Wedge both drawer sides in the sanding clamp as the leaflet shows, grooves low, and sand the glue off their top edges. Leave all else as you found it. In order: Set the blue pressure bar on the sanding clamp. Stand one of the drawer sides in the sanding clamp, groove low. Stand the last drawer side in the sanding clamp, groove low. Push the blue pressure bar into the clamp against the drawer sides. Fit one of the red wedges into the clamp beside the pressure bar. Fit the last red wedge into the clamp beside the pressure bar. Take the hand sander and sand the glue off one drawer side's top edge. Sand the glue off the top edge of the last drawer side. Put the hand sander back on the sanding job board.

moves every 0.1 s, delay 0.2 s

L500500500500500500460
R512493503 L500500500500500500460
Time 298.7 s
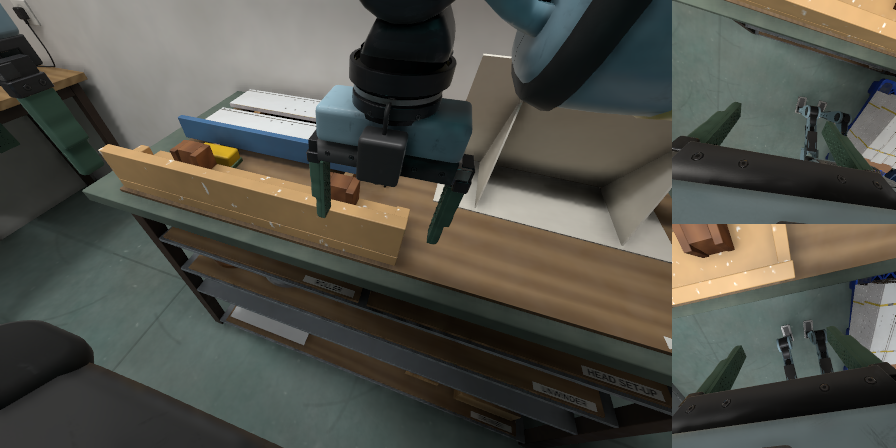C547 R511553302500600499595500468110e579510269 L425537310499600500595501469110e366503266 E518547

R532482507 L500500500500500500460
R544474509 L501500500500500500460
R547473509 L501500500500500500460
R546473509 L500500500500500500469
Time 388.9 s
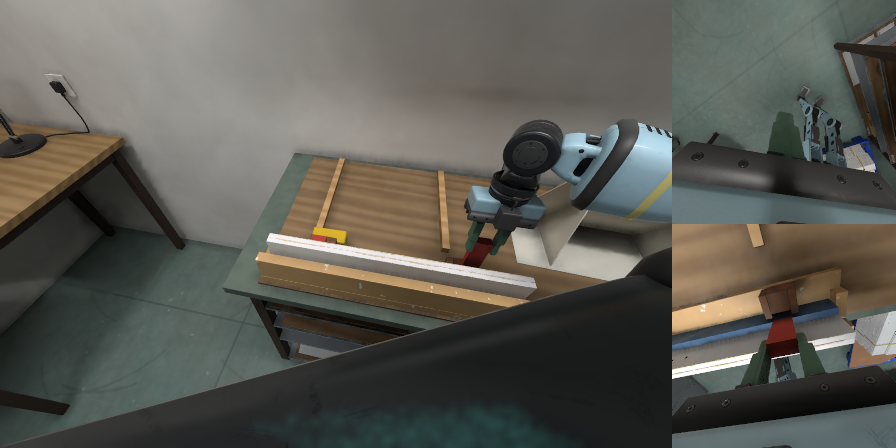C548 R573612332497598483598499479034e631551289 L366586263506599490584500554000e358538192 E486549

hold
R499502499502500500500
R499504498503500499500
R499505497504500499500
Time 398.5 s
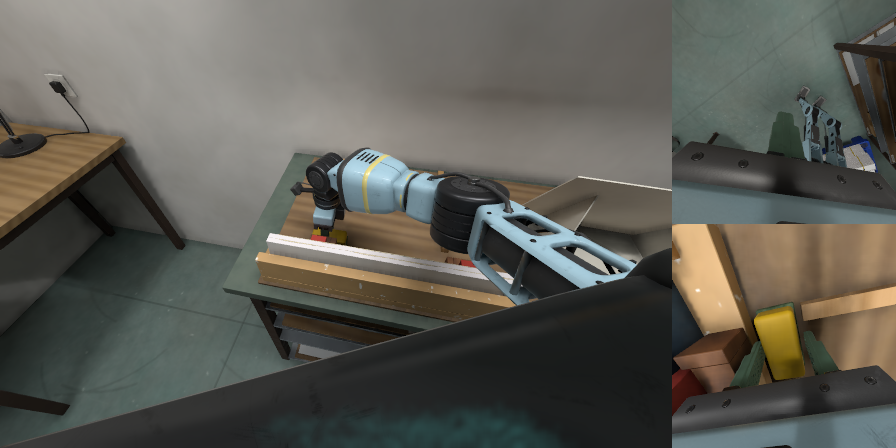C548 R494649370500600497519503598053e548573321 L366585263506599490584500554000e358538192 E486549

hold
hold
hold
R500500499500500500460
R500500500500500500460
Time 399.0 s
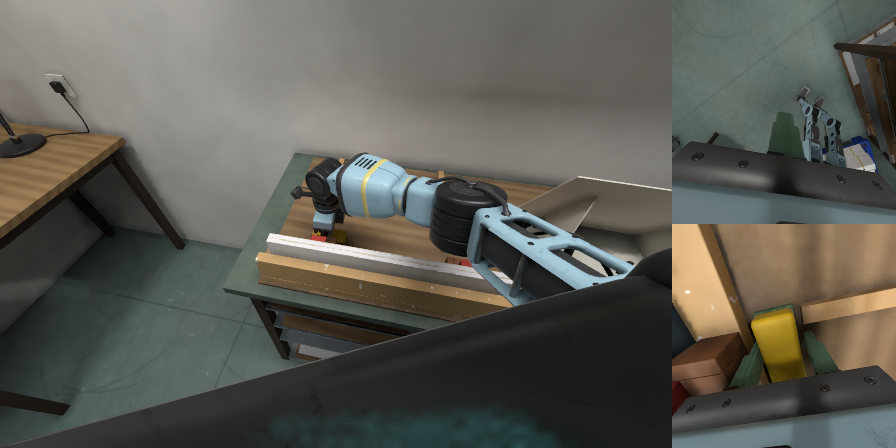C548 R494651370501600499519501598053e548574321 L366585263506599490584500554000e359538192 E486549

R501500500500500500460
R501500500500500500490
R500498500500500500490
R500485500500500500490
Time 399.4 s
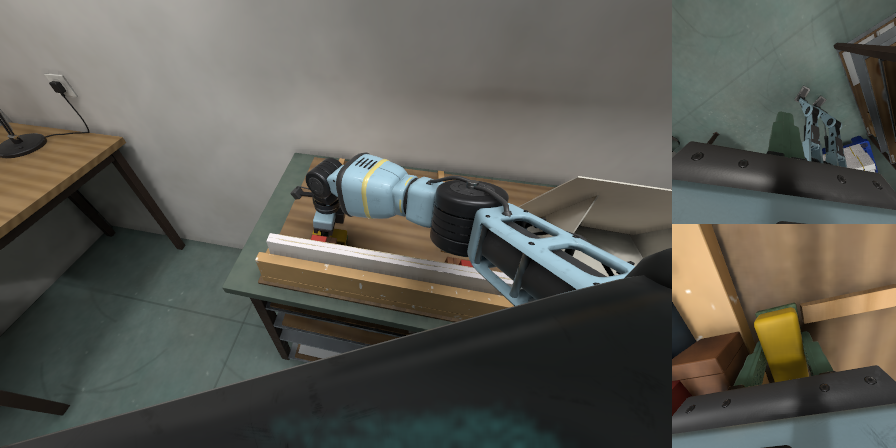C548 R495651370500600499519501598045e548574321 L366585263506599490584500554000e359538192 E486549

R500470501
R500463500
R500463499
R499464499
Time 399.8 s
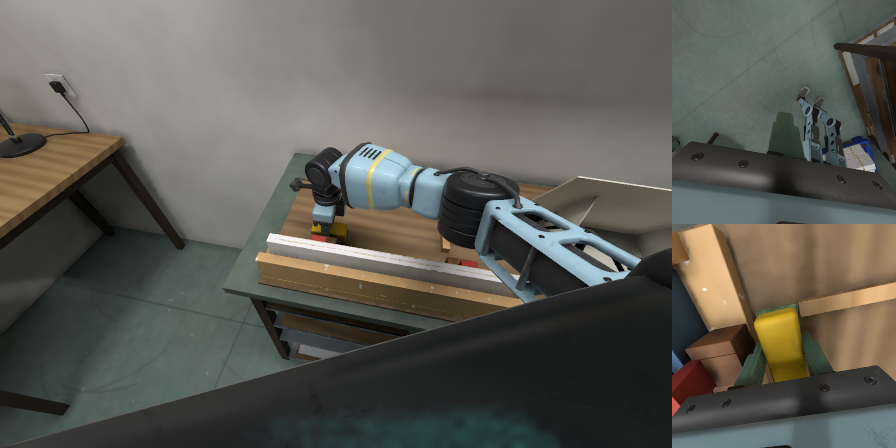C548 R495642370500600499519501598045e551571322 L366585263506599490584500554000e359538191 E486549

R496465498e504481506
R486466490500500499500
R477466482
R469468476501501499500
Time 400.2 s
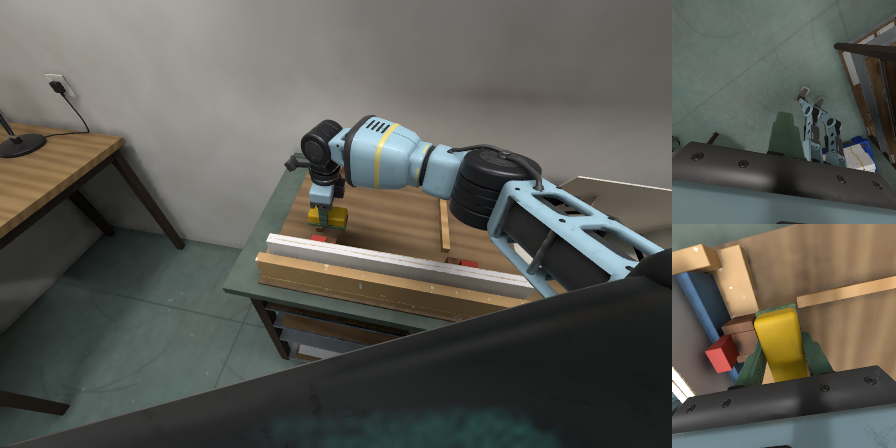C548 R493626369501600499519501598045e555563325 L366585263506599490584500554000e359538191 E486549

R466470473501501499500
R465473470
R466478468e479489498
R467486467499501501500e480493497
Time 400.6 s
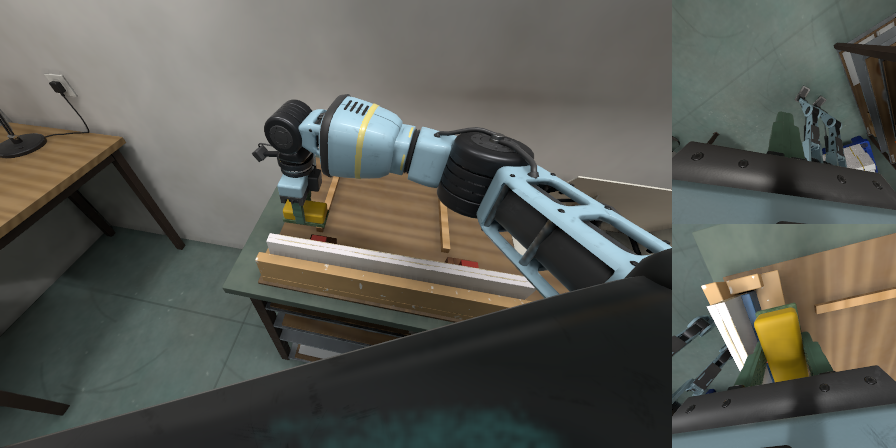C548 R479612358502600501520499598045e549557325 L366585263506599490584500554000e359538191 E486549

R471493469499501502500e483498496
R483498482
R495500494
hold
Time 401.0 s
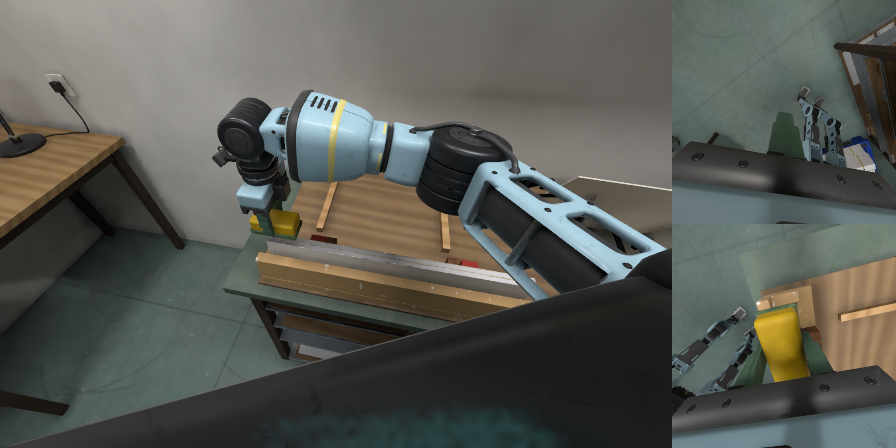C548 R466607345501600500521500598045e540554324 L366585263506599490584500554000e359538191 E486549

hold
hold
hold
R499507501
R499515501501500499500
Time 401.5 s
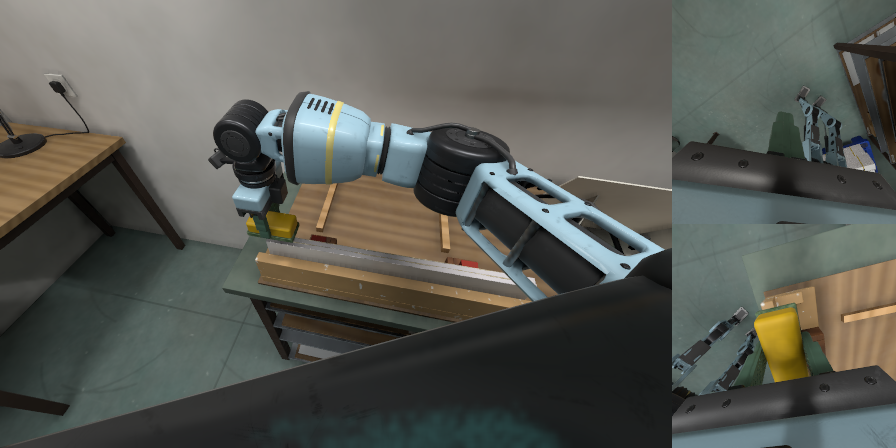C548 R466607344500600500521500598045e539554324 L366585263506599490584500554000e359538191 E486549

R499517500
R499514500501501499500
R500512500
R500510500
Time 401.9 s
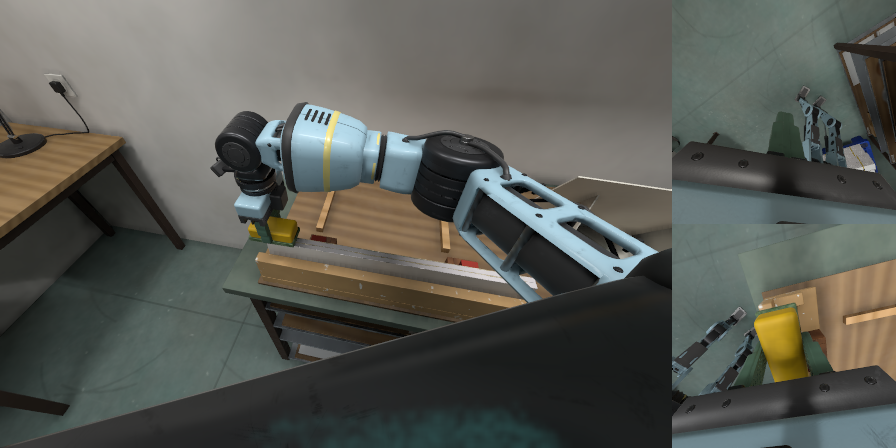C548 R465612344501600501521499598045e539557323 L366585263506599490584500554000e359538191 E486549

hold
R500507500
hold
hold
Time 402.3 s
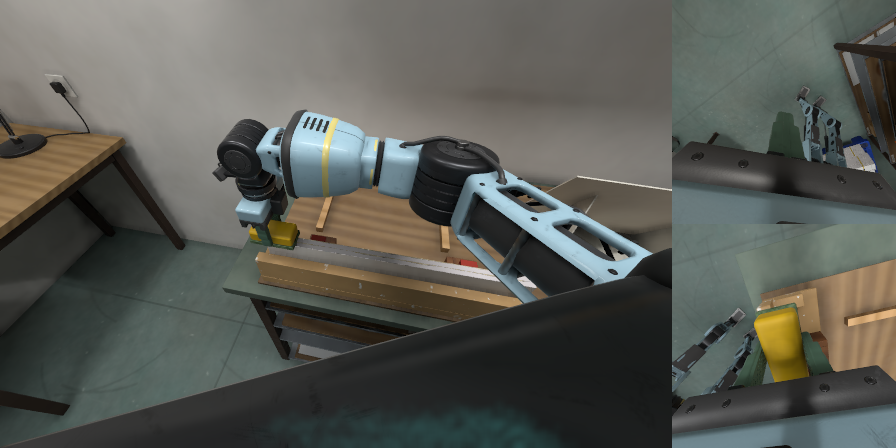C548 R465615345501600501521499598045e538558323 L366585263506599490584500554000e358538192 E486549

R523507495
R545506491
R556506490e558504508
R556506489e556502503
